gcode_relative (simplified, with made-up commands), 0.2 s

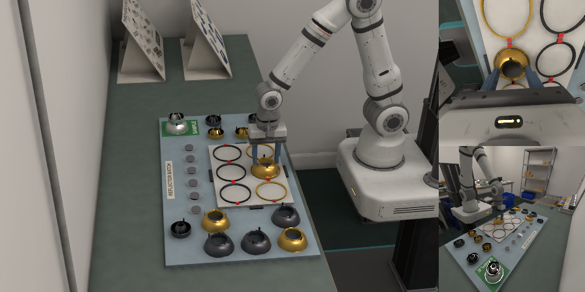R 433 24 64, 0 0 -100, 100 -2 0, 57. Base. Camera 772 1612 1166, -10 -83 -54, -99 12 0

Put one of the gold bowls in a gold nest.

G91 G1 X0.4 Y0.0 Z-1.3 A0.0 B0.0 C0.0 S53.0
